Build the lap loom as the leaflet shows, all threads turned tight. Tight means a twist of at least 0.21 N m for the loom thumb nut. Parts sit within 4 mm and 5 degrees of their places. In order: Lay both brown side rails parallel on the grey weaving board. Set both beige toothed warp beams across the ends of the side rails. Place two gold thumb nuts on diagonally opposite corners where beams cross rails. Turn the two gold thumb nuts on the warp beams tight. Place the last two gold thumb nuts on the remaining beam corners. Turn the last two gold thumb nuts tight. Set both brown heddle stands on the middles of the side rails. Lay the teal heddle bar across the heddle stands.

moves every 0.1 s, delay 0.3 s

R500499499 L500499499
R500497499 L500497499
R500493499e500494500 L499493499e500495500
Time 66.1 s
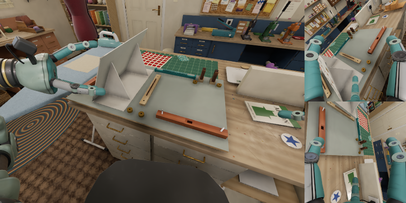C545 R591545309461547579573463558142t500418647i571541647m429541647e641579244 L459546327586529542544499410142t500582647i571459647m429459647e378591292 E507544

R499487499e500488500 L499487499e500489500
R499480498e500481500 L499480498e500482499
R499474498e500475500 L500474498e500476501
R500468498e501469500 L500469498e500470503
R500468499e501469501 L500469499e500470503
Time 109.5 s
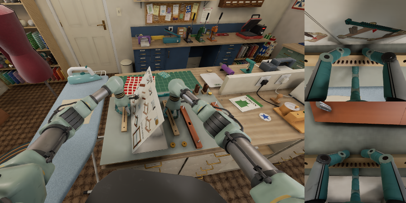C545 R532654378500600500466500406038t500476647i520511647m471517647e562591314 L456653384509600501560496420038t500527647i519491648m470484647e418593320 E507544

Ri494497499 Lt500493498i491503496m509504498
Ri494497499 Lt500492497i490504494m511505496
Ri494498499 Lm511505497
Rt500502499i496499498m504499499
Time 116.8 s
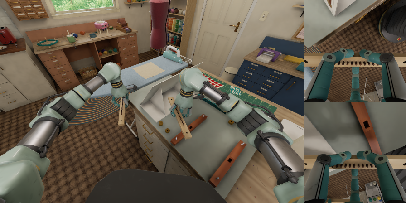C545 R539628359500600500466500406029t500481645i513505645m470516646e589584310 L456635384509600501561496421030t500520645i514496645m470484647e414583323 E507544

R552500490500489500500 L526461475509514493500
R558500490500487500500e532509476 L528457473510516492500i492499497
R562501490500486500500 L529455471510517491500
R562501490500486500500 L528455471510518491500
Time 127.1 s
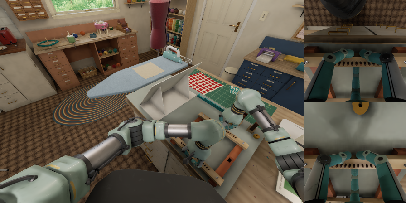C545 R602649351495600500514501401028t500481644i513504645m469516646e613601281 L548648308499600500407499536029t500520645i513496645m469485647e480601314 E507544

Ri498500500m503499500 Lt500503500i499497499m509503497
Rt500499500i501500500m499500500 Lt500510501i509491501m504500499
Rt500498500i502501500m498501500 Lt500514502i516487502m500498500
Rt500496500i503502500m497502500 Lt500513502i516487502
Rt500495500i504503500m497502500 Li513489501
Rt500489501i515511501m494505500 Lt500503500i505496500
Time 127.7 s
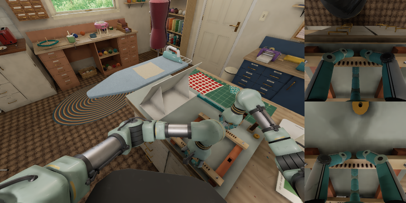C545 R602649351495600500514501401030t500481645i514504645m468516647e613601281 L548648308499600500407499536036t500526645i518493645m471484647e480602314 E507544

Rt500489502i514511502m497504500 Li501499500
Rt500491501i512510501m500502499
Rt500495501m503499500
Rm505497500
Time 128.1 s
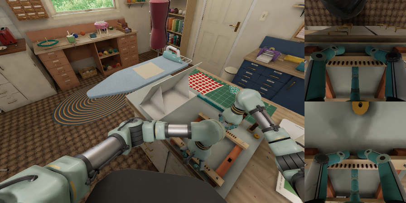C545 R602649351495600500514501401045t500472645i522509646m464519647e613601281 L548648308499600500407499536055t500535647i531481647m470483647e480602314 E507544

Rm505497500
R498497499 L498497499
R498490498 L498490499e502497501
R499481499 L498481500
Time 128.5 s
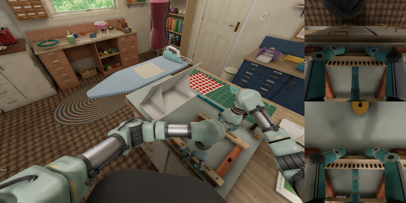C545 R602649351495600500514501401055t500466646i530517646m466519647e613601281 L548648308499600500407499536054t500535646i531482647m470482647e480602314 E507544

R505471502500503499500 L495472505500499500500
R511468507500507499500 L491468512500498500500
R521476514500513499500 L481476526500496500500
R530489520499517498500e490488520 L473488538500495500500e474493514
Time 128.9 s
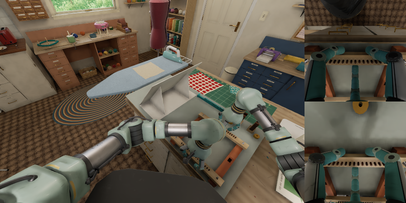C545 R602646351495600500514501401054t500465647i530517646m469518646e615598282 L548645308499600500407499536055t500535646i531482647m470482647e480598316 E507544

R534499523499520498500e484491524 L466498547500493500500e468502511
R534502523499520498500 L464501550500493500500e468505508
R531505520500519498500 L464501551500493500500e470503507
R526507516500516497500 L465501550500493500500e473502505
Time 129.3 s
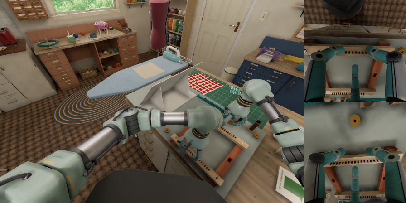C545 R611639356497600500497500400054t500465647i530517646m469518646e613593288 L542638318499600500405499532055t500535646i531482647m470482647e471593322 E507544

R517512509501511498500 L465501549501493500500e476502504
R509514504 L465501549501493500500e479501503
R502511500501502499500 L466501548501493500500e483501502
L467501547500493500500e486500501
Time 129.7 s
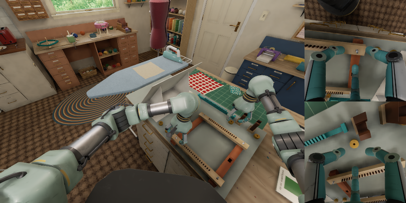C545 R622641363499600499475499403054t500465647i530517646m469518646e609589294 L530639336499600499403500523055t500535646i531482647m470482647e461594324 E507544

R498499498 L470504541500494500500
L475508533500495500500
L484512521
L491514510501498500500
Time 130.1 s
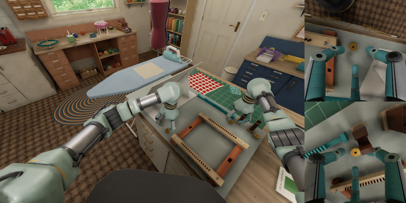C545 R624645365500600500472500404054t500465647i530517646m469518646e608589295 L518640354500600499401500514055t500535646i531482647m470482647e455594325 E507544

L497510502
hold
hold
hold
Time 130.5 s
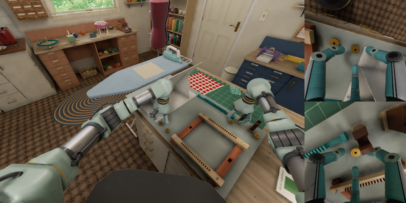C545 R624645364500600500472500404054t500465647i530517646m469518646e608589295 L513644362499600499401500511055t500535646i531482647m470482647e454596324 E507544

hold
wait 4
R497503497t500505500i496498500m504498500 L499504499t500495500i495503500m505503500
R497509497 L499510499500500499500
R497514497t500505500m504498500 L499516498t500495500i495503500
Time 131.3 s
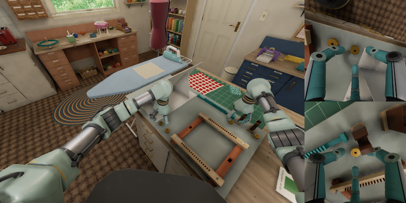C545 R624645364500600500472500404054t500465647i530517646m469518646e608589295 L513645362499600500401499511055t500535646i531482647m470482647e454596324 E507544

R498515498t500501500i499500500m501499500 L499516498i497502499m503502499
R498514498t500504499i495497499m505497499 L499515498t500495498i493505497m508504497
R498511498t500501500i498499500m502499500 L499512499t500499500i500501500m501500500
R498506498t500503499i497499499m503498499 L499507499
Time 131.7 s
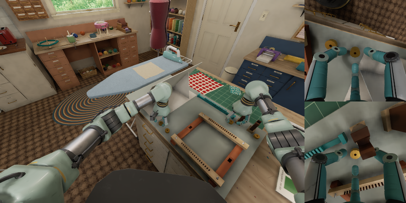C545 R624650364500600500472500404045t500471647i527515646m473516646e607591295 L513650362500600500401500511043t500530646i525485647m474485647e455599322 E507544

Rt500499501i501501501m500500501
R498499498
Lm499500500
Rt500499500
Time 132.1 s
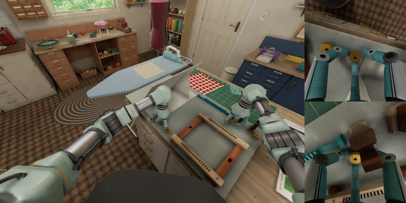C545 R624654364500600500472500404039t500473646i524514646m476514646e606592295 L513654362500600500401500511041t500529646i525486647m476486647e455601321 E507544

Rt500505500i496498500m504498500 Lt500496500i496502500m504503500
Rt500506500i495497500m505497500 Li495502500
Rm505497500 Lt500495500i495502500
Rt500506500i495497500m505497500 Lt500495500i495503500m505503500
Rt500506500i495497500m505497500 Lt500496500i495503500m505503500
Rt500506500i495497500m505497500 Lt500495500i495503500
